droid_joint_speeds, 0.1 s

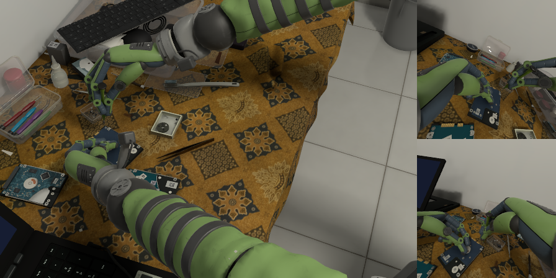R joints -8 66 1 56 -98 -11 94, 932 11 808, 31 48 -82, 89 15 42, 0, tips 14 38 146, 23 46 143, 5 52 144. L joints 10 67 21 63 52 5 -32, 915 59 759, 23 -79 -57, -95 -30 4, 0, tips 15 -31 146, 21 -51 144, 1 -33 81. Torso joints 311. Camera 531 489 1453, 24 -58 -78, -92 -38 0

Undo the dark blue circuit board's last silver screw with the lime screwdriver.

[-0.40, -0.01, -0.70, 0.09, 1.08, -0.07, -0.32, 1.00, 0.000, 0.000, 0.000, 0.000, 0.000, 0.000, 0.000, 0.000, 0.000, 0.01, 0.01, 0.01, 0.00, 0.00, -0.01, -0.01, 1.00, 0.000, 0.000, 0.000, 0.000, 0.000, 0.000, 0.000, 0.000, 0.000, 0.005]
